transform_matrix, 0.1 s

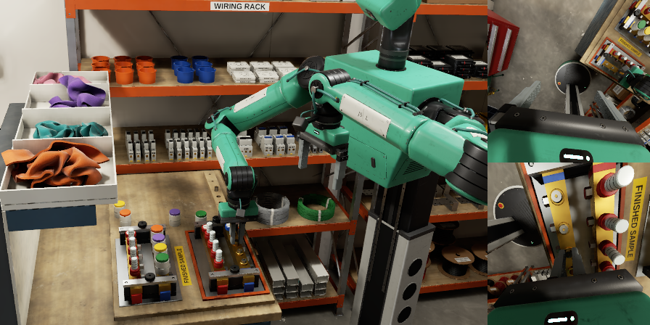R 386 -193 88, -1 0 -100, 94 -35 -1, 13. L 400 141 465, 0 0 -100, 0 -100 0, 110. Base. Camera 1224 999 1039, -52 -74 -43, -83 55 6
right matrix: 0.350 0.937 -0.006 0.386 0.937 -0.351 -0.002 -0.193 -0.004 -0.005 -1.000 0.088; gripper: 0.013
left matrix: 1.000 0.000 -0.003 0.400 0.000 -1.000 0.000 0.141 -0.003 0.000 -1.000 0.465; gripper: 0.110
base: 0.000 0.000 0.000

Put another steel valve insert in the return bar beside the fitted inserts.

right matrix: 0.350 0.937 -0.005 0.386 0.937 -0.350 -0.001 -0.193 -0.002 -0.004 -1.000 0.087; gripper: 0.024
left matrix: 1.000 0.000 -0.001 0.400 0.000 -1.000 0.000 0.141 -0.001 0.000 -1.000 0.465
